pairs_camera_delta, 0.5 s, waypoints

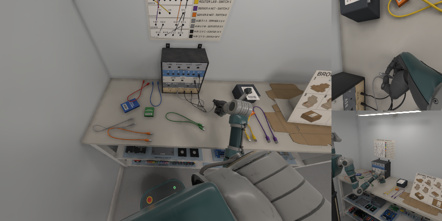R 300 -49 731, -51 -39 77, 61 47 64, 0, tips 18 35 106, 19 54 109, 7 45 62, -10 43 56, -22 42 51. Base. Camera 634, 0 -58 -82

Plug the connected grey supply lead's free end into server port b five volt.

position x=-15 y=-12 z=+4 rotation rx=-2.7 ry=-22.1 rz=+3.0 thumb thumb_x=+1 thumb_y=+6 thumb_z=-3 index index_x=+1 index_y=-6 index_z=-3 middle middle_x=+0 middle_y=+0 middle_z=+0 ring ring_x=+0 ring_y=+0 ring_z=+0 little little_x=+0 little_y=+0 little_z=+0 | base forward=+0 left=+0 turn_left=+0.0
